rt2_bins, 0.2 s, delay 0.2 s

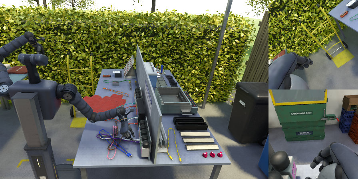R -126 -714 159, -20 -58 -79, -94 33 0, 10, tips 15 29 125, 15 65 125, 6 43 74, -10 41 66, -22 39 60. L 530 143 589, 0 0 -100, -100 0 0, 96, tips 15 12 123, 21 -106 124, 4 -106 125, -13 -107 122, -28 -104 102. Base. Camera -1145 -632 1081, 89 -7 -45, -6 -100 4

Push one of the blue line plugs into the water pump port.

0 126 137 103 128 128 105 227 128 128 128 128 128 128 128 128 128 128 128 128 128 128 128 128 128 128 128 128 128 0 128 128 128 128 128 128 128 128 128 128 128 128 128 128 128 128 128 128
